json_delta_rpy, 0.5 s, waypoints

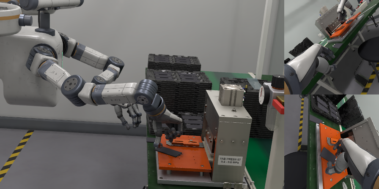R 525 -456 71, 16 -12 -98, 57 82 -1, 31, tips 16 15 107, 16 78 108, 6 44 74, -10 40 66, -21 39 59. L 409 -151 19, 40 -24 -88, -75 47 -47, 22, tips 15 -29 124, 23 -65 125, 6 -65 125, -10 -40 66, -21 -39 59. Camera 416 -1742 620, 2 96 -29, 100 0 6

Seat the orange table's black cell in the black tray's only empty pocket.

{"right": {"position": {"x": 4.8, "y": 0.7, "z": -26.0}, "rotation": {"roll": -0.2, "pitch": 0.1, "yaw": 0.3}, "thumb": {"thumb_x": 0.1, "thumb_y": -0.2, "thumb_z": -0.2}, "index": {"index_x": 0.2, "index_y": -0.4, "index_z": 0.7}, "middle": {"middle_x": 0.2, "middle_y": 0.0, "middle_z": -0.4}, "ring": {"ring_x": -0.1, "ring_y": 0.0, "ring_z": -0.3}, "little": {"little_x": 0.2, "little_y": 0.0, "little_z": 0.4}}, "left": {"position": {"x": 0.0, "y": -0.1, "z": -0.4}, "grip": 0.23, "thumb": {"thumb_x": 0.1, "thumb_y": 0.3, "thumb_z": 0.0}, "index": {"index_x": 0.6, "index_y": 0.1, "index_z": -0.4}, "middle": {"middle_x": 0.0, "middle_y": 0.0, "middle_z": -0.3}, "ring": {"ring_x": -0.1, "ring_y": -0.1, "ring_z": 0.4}, "little": {"little_x": 0.3, "little_y": 0.0, "little_z": -0.7}}}
